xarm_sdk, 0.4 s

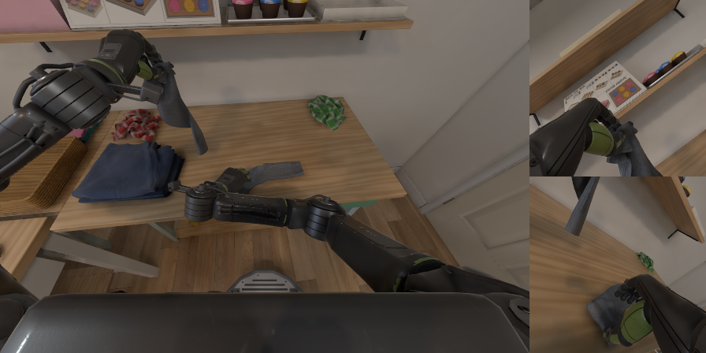R 421 105 900, 23 -9 -97, 90 -35 25, 58, tips 15 10 125, 21 83 126, 4 83 126, -13 83 122, -28 86 109. L 555 256 1226, 77 -4 -64, -64 4 -77, 0, tips 18 -44 122, 17 -60 127, 3 -54 125, -13 -48 122, -27 -50 109. Base. Head 0 54. Camera 96 3 1419, 58 0 -81, 0 -100 0
right.set_servo_cartesian([420.6, 104.9, 899.9, 165.7, 0.0, 68.7])
right.set_gripper_position(510)
right.move_thumb(15.0, 10.2, 124.7)
right.move_index(21.0, 82.7, 125.6)
right.move_middle(4.0, 83.0, 125.5)
right.move_ring(-12.5, 83.3, 121.6)
right.move_little(-27.9, 85.6, 109.4)
left.set_servo_cartesian([554.6, 256.3, 1226.2, -129.8, 0.4, -93.4])
left.set_gripper_position(0)
left.move_thumb(18.0, -44.1, 121.6)
left.move_index(16.6, -59.7, 126.5)
left.move_middle(3.5, -54.2, 125.4)
left.move_ring(-12.6, -48.4, 121.8)
left.move_little(-27.2, -50.5, 109.5)
base.move(0.0, 0.0, 0.0)
head.move(-0.1, 54.4)

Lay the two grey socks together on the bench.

right.set_servo_cartesian([419.5, 104.9, 902.1, 165.7, 0.0, 68.8])
right.set_gripper_position(511)
right.move_thumb(15.1, 10.3, 124.8)
right.move_index(20.9, 82.6, 125.6)
right.move_middle(4.5, 83.4, 125.7)
right.move_ring(-12.8, 83.7, 121.6)
right.move_little(-27.8, 85.7, 109.4)
left.set_servo_cartesian([554.4, 256.4, 1226.2, -129.8, 0.3, -93.3])
left.move_thumb(19.5, -68.7, 108.6)
left.move_index(20.1, -35.9, 116.6)
left.move_middle(4.5, -44.8, 120.5)
left.move_ring(-12.6, -48.3, 121.8)
left.move_little(-27.3, -50.4, 109.5)
head.move(0.1, 54.3)
